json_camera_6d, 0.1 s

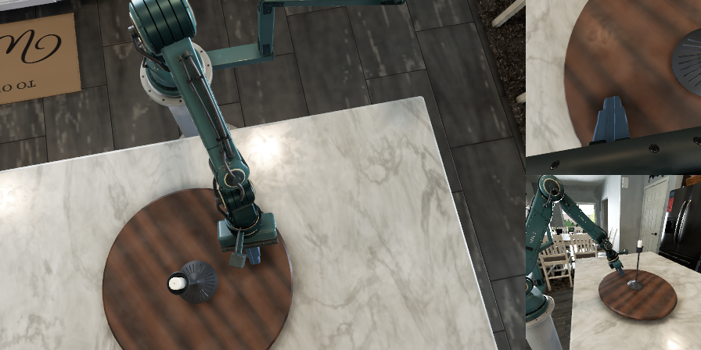R -18 176 929, 13 66 74, -99 16 3, 0. Camera 1906, 1 -23 -97
{"arm": {"position": [-0.018, 0.176, 0.929], "rotation": [0.102, 0.738, -0.667, -0.987, 0.161, 0.028], "gripper": 0.000}}

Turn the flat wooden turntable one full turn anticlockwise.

{"arm": {"position": [-0.042, 0.139, 0.939], "rotation": [0.089, 0.759, -0.644, -0.990, 0.141, 0.029], "gripper": 0.000}}
